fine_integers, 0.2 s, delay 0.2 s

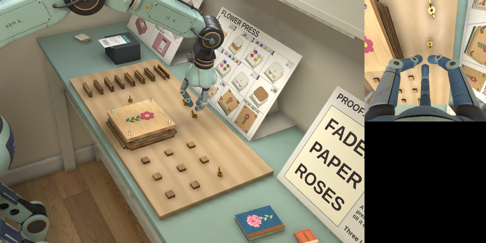R 623 -81 889, -5 12 -99, 87 -48 -10, 14, tips 0 -15 147, 12 8 146, -13 7 146. Base. Camera 161 -1090 1632, 31 75 -59, 93 -36 3
62298,-8065,88948,-26014,-15225,-164,1354,0,-1541,14676,1235,756,14623,-1254,714,14627,0,0,0

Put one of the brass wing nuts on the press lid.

63329,-6601,86974,-25926,-17602,-59,1392,0,-1554,14640,1264,779,14638,-1282,737,14642,-21,-12,0
